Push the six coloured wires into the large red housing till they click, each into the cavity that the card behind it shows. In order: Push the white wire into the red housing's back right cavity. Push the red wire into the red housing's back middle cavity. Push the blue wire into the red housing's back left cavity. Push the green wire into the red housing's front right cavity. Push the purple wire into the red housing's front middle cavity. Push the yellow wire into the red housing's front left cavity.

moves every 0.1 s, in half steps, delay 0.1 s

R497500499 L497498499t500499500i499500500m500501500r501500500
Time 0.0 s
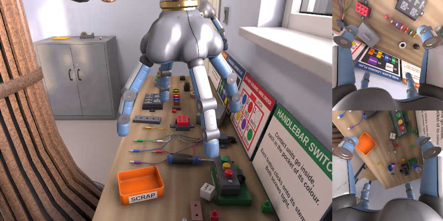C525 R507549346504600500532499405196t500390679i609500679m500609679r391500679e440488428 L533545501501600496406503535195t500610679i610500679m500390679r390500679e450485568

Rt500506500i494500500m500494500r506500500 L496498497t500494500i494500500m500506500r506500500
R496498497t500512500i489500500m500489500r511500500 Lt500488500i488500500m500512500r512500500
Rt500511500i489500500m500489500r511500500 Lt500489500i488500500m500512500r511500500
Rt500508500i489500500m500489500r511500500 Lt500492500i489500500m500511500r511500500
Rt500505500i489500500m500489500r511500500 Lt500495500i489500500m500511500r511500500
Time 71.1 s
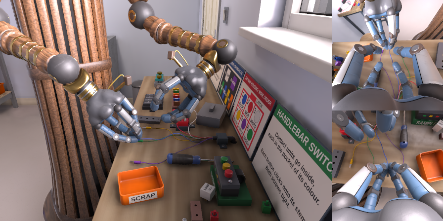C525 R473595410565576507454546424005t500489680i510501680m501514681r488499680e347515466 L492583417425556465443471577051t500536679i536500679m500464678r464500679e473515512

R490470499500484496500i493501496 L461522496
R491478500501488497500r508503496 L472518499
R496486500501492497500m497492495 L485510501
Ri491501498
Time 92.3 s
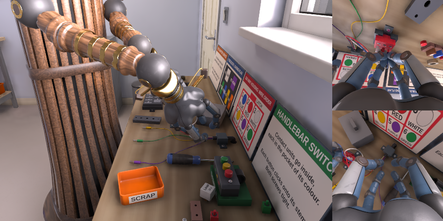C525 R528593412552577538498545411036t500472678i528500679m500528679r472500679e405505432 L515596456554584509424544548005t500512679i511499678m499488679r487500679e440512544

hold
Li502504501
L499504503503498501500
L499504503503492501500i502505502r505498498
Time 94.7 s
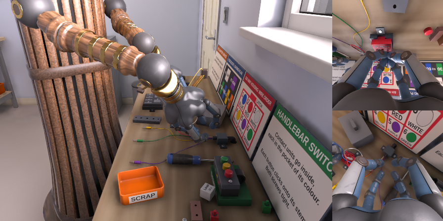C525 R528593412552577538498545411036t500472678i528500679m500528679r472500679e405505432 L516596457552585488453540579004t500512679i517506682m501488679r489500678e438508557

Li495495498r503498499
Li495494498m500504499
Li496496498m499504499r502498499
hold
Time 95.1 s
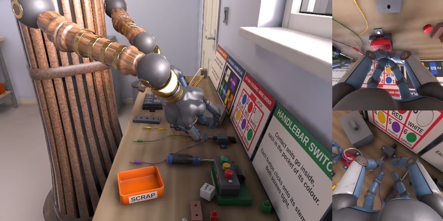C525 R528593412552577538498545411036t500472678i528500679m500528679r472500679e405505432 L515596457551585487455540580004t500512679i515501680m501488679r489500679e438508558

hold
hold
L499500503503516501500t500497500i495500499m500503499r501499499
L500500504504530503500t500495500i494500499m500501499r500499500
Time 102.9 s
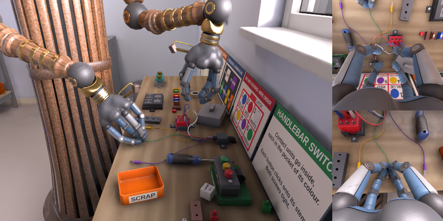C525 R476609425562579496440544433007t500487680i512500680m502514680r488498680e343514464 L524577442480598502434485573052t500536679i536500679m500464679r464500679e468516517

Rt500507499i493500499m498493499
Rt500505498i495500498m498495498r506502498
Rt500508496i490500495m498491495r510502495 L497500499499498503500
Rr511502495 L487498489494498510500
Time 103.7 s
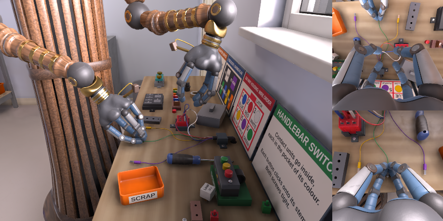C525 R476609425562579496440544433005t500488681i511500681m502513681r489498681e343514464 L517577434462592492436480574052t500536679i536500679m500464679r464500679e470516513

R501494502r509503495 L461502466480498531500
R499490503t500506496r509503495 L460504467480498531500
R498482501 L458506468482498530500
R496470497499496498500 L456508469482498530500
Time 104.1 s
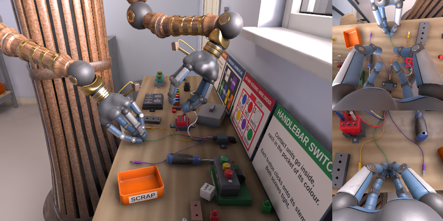C525 R476607425562579496440544433006t500488680i510500681m502513681r488499681e342514464 L508578426442579480441475576052t500536679i536500679m500464679r464500679e473515511

R496458493499492498500i492500496m497491495r509503495 L455512472482498530500
R498450483500486496500 L454518477483498532500
R496448471501480493500r508503495 L454522482482498530500
R494454464501482493500 L455526488486496521500
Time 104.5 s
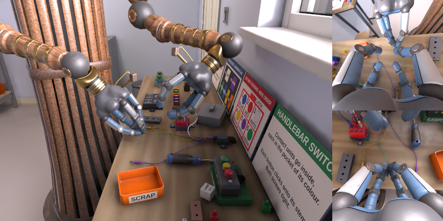C525 R475596421564577503449545427006t500488680i510500681m502514681r488499681e340514464 L497581420425559471446471579052t500536679i536500679m500464679r464500679e474515508

R495464466502484495500t500505497i493500496 L459528495491498514500
R496476471500486496500 L465526503
R497484477501490497500 L476520506
R498492488i493501496 L488510507
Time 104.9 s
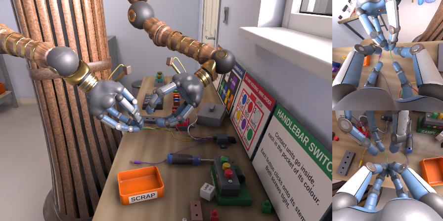C525 R475590415566575510458547423006t500488680i510500680m501513681r488499681e342514461 L490587419422553468448471580052t500536679i536500679m500464679r464500679e473515510

R498498496
Rm497492495
hold
Ri494501496
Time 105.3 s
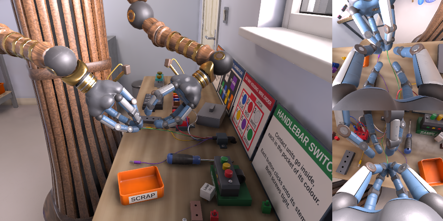C525 R475590414566575510458548423006t500489680i510501680m501514681r488499681e342514461 L489587420422554468447471580052t500536679i536500679m500464679r464500679e473515510

Rt500504497
Lt500498500i498500500m500502500r502500500
R496498502499500498500r508503496 L495506498t500495500i495500500m500505500r506500500
L491516496t500495500i495500500m500505500
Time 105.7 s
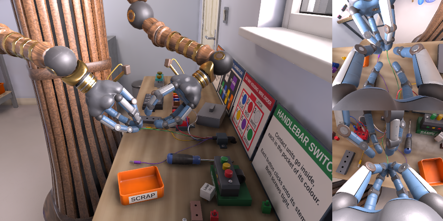C525 R474590414566574510458548422006t500488679i510501680m501514681r488499681e342514461 L489588419422554468447471580048t500534679i534500679m500466679r466500679e473515510

L489524492t500495500i494500500m500505500r506500500
Ri494501497 L488526491t500495500i494500500m500505500r506500500
L489522492t500495500i494500500m500505500r506500500
L492516493t500495500i494500500m500506500r506500500
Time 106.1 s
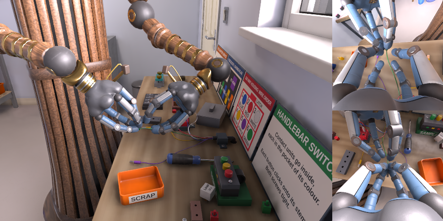C525 R474590414566574510458548422006t500488679i510501680m501514681r488500681e341514461 L487593417422553468448471580035t500527679i527500679m500472679r474500679e474515508

L495510496t500495500i494500500m500506500r506500500
L496506497t500495500i494500500m500506500r506500500
Lt500495500i494500499m500506499r506500499
Lt500495500i494500499m500506499r507500499
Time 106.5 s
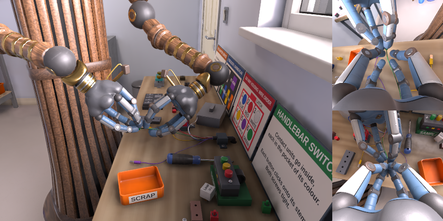C525 R474590414566574510459548422006t500488679i510501680m501514681r488500681e341514461 L486595416422554468448471580022t500521679i520500679m500479679r481500679e475514507

Lt500495500i494500500m500506500r506500500
Lt500495500i495500500r505500500
Lt500495500i495500500m500505500r506500500
Ri495502497m497492496 Lt500495500i494500500m500506500r506500500
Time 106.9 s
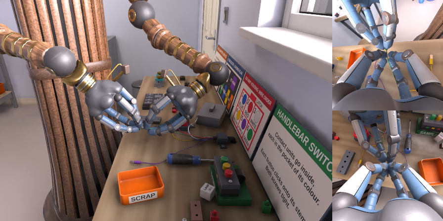C525 R474590414566574510459548422006t500488679i510501680m501514681r488500681e341514461 L486595416422554468447471580010t500515679i514500679m500485679r487500679e474514507

Rt500504498 Lt500495500i494500500m500506500r506500500
Lt500494499i493500499m500506499r508500501
Lt500493499i491500501m500508500r509500500
Lt500492498i490500499m500509500r510500497
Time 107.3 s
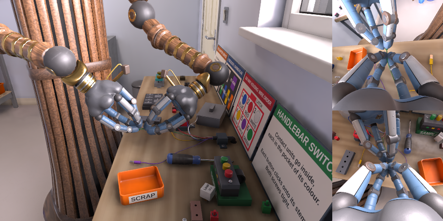C525 R474590414566574510458548422006t500488679i511501679m501514681r488500681e341514461 L486595416422554468447471580004t500512681i511500683m500488682r490499684e474514507

Lt500491499m500511498r509501496
R501500502i495501497r507503496 Lt500490498i490501496m500511496r510501496
Lt500485491i479501489m500522489r523501489
Lt500479487i466501480m501531483r534501481
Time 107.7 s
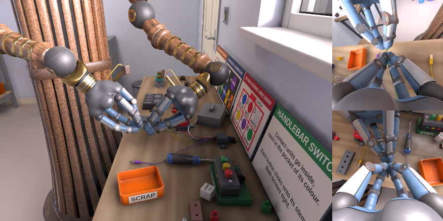C525 R474590414566574510458548422006t500489679i511501679m501514681r488500681e342514461 L486595416422554468447471580001t500509683i510499684m500489684r490499684e474514507

Rt500500498i498501498m497495496r504503497 Lt500483489i470501483r531501483
Rt500491500i508501500m497504498r494503499 L496498502t500493494i487501493m500517490r516500491
Rt500482500i518501500m497513498r483503500 Lt500500497i499500496m500502495r502500495
Rt500483500i519501501m498514499r482502500 Lt500503498i503500495m500498495r495500498
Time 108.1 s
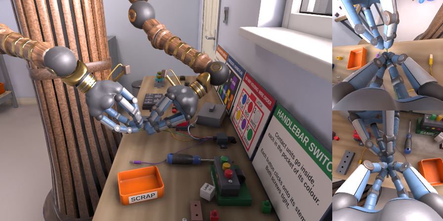C525 R475590414566574510459548422019t500480679i517502678m499518678r482502679e342514461 L486595417422554468447471580003t500512681i510500683m500489683r491500684e474515507

Ri513500501r487500500 Lt500500498i504500495m500497496r491499498
Rt500497500i506499500m501505501r495499499 Li502500497m500499497r496500496
Ri501499499 Lt500499499i500500499m500500499r501500497
R498498501t500501500i500499500m501500500r501499500 Lm500501500
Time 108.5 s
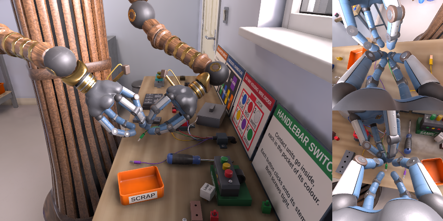C525 R475590414566574510459548422040t500470679i529501679m499529679r471502679e342514461 L486595416422554468447471580006t500513679i514500679m500487679r486500679e474515507

Ri499499500 Lr502500500
Rt500502500r501499500
Li499500500
hold
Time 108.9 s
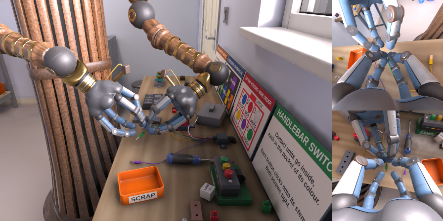C525 R474590414566574510459548422038t500471679i529500679m499529679r471501679e342514461 L486595417422554468447471580006t500513679i513500679m500487679r487500679e474515507

R496500502t500501500i499500500m501499500r501499500
R494500501
R486498499
R476494497 L496498500
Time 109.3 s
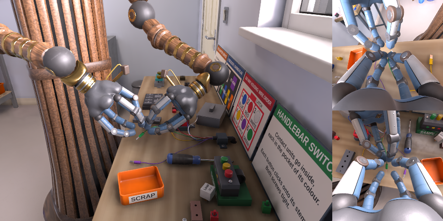C525 R473590414566574510458547422036t500472679i528500679m500528679r472500679e341514462 L486595417422554468447471580006t500513679i513500679m500487679r487500679e474515507

R464492497e474494503 L490498499
R452490494e466490505 L484500500
R442492493e463488511 L478500498
R439490492e462488514 L475498495
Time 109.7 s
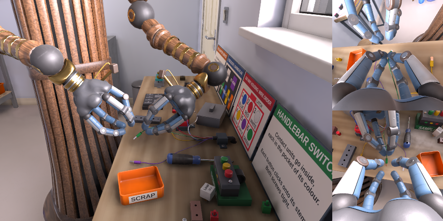C525 R463589413566574510458547422036t500472679i528500679m500528679r472500679e333512464 L483595416422554468447471580006t500513679i513500679m500487679r487500679e473515508

R444492494 L473498496
R453494493 L471500497
R466496496 L475500495
R478498498 L479498495r502500499
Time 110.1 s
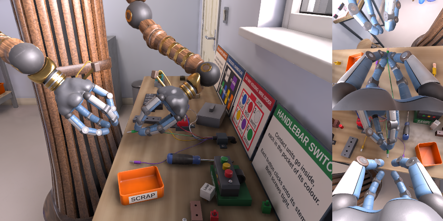C525 R452587411567574510459548422036t500472679i528500679m500528679r472500679e326510467 L477595415422554468447471580006t500513679i513500679m500487680r487500679e471515510

R490500499 L483498498m500501499
R496500502 L487500500
hold
Lm501502499r503501499
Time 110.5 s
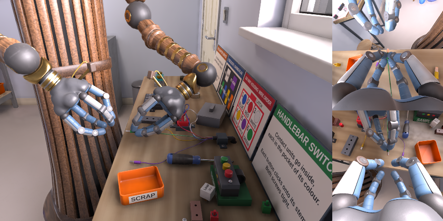C525 R451587411566574510459548422036t500472679i528500679m500528679r472500679e325509467 L476595414422554468447471580006t500513679i513500679m499486679r486499680e470515511

L502498504
L511496503m502503499r504501499
L516496505r504501498
L521494505
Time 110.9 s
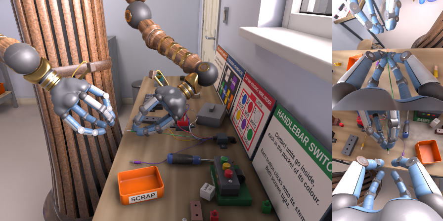C525 R451587411566574510459548422036t500472679i528500679m500528679r472500679e325509467 L478595415422554468447471580006t500513679i513500679m501487679r487500680e471515510

L516494505
L508496502
Lr504500498
Lt500499499m500503498
